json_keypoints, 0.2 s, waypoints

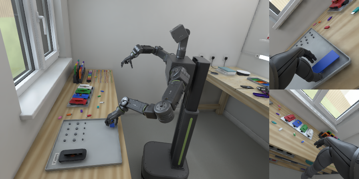R 481 -266 1083, 0 -1 -100, 100 0 0, 81, tips 13 -11 103, 20 90 104, 5 89 105, -8 34 55, -18 33 50. L 493 311 829, 0 1 -100, -95 -30 0, 41, tips 13 -12 105, 20 -67 105, 5 -66 105, -8 -34 55, -18 -33 50. Base. Camera 307 1209 1525, 5 -91 -42, -99 -9 8
{"right": {"points": [481.1, -265.6, 1203.0, 430.7, -266.6, 1083.1, 531.3, -266.2, 1083.0], "thumb": [12.7, -10.7, 103.2], "index": [20.0, 89.6, 103.9], "middle": [5.1, 89.1, 105.0], "ring": [-8.0, 34.2, 55.2], "little": [-18.0, 32.9, 50.2]}, "left": {"points": [492.8, 310.7, 948.5, 463.5, 302.2, 828.5, 522.0, 320.7, 828.6], "thumb": [12.5, -12.3, 104.6], "index": [19.8, -66.5, 105.4], "middle": [5.0, -66.1, 105.1], "ring": [-8.3, -34.0, 55.4], "little": [-18.1, -33.1, 49.9]}, "base": [0.0, 0.0, 0.000]}

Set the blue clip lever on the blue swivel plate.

{"right": {"points": [481.1, -265.6, 1203.1, 430.8, -266.7, 1083.2, 530.9, -266.3, 1083.0], "thumb": [12.7, -10.8, 103.3], "middle": [5.0, 89.3, 104.9], "ring": [-8.0, 34.4, 54.5], "little": [-17.9, 32.9, 49.6]}, "left": {"points": [492.3, 310.5, 940.5, 463.2, 302.2, 820.4, 521.3, 320.4, 820.5], "thumb": [12.5, -12.6, 104.6], "index": [19.8, -67.0, 105.4], "middle": [5.0, -65.9, 105.1], "ring": [-8.3, -34.1, 55.6], "little": [-17.8, -33.2, 50.2]}, "base": [-0.1, 0.0, 0.001]}
